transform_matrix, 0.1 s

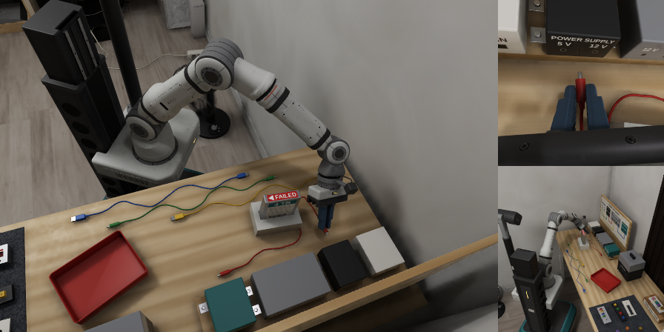R 685 -188 63, 20 -60 -77, -77 -59 26, 11. Base. Camera 499 -635 940, -7 55 -84, 96 26 9
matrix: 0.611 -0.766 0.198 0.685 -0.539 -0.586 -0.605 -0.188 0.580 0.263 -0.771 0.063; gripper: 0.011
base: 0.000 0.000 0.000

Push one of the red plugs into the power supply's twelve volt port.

matrix: 0.589 -0.787 0.180 0.682 -0.586 -0.571 -0.575 -0.199 0.556 0.233 -0.798 0.060; gripper: 0.000
